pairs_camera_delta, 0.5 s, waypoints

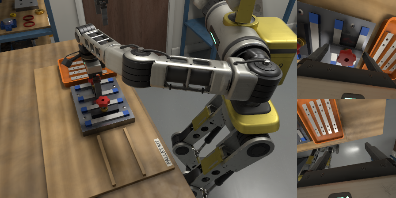R -201 -353 1105, 0 75 66, -37 -62 69, 110. L -200 -53 971, 0 75 67, -37 -62 69, 107. Base. Camera 1520, 0 -75 -67

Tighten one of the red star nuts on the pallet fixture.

R: position x=+0 y=+0 z=+0 | L: position x=+0 y=-17 z=-15 rotation rx=+0.0 ry=-3.9 rz=-3.5 grip=-45 | base forward=+0 left=+0 turn_left=+0.0
